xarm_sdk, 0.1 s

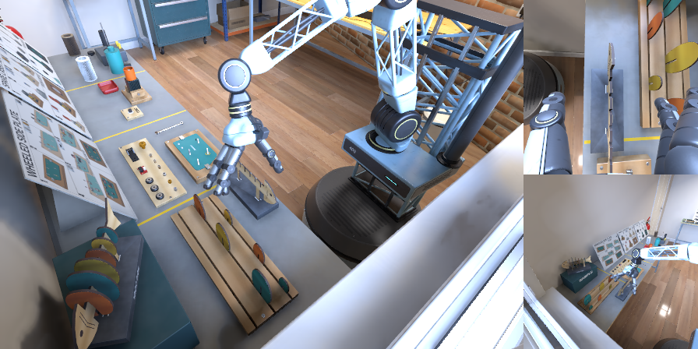R 698 22 851, 5 43 -90, 99 6 9, 152, tips 0 -93 176, 30 123 159, 0 90 178, -30 125 157. Camera 985 522 1439, -38 -60 -71, -86 52 2
arm.set_servo_cartesian([697.8, 21.7, 851.4, 174.5, -25.3, 96.0])
arm.set_gripper_position(850)
arm.move_thumb(0.0, -93.2, 176.1)
arm.move_index(30.3, 122.9, 158.6)
arm.move_middle(0.0, 90.0, 178.3)
arm.move_ring(-30.3, 124.7, 156.9)

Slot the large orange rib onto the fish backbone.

arm.set_servo_cartesian([701.2, 21.8, 856.2, 174.5, -25.3, 94.0])
arm.move_thumb(0.0, -87.2, 176.1)
arm.move_index(30.3, 125.1, 157.3)
arm.move_middle(0.0, 85.0, 178.3)
arm.move_ring(-30.3, 124.3, 157.0)
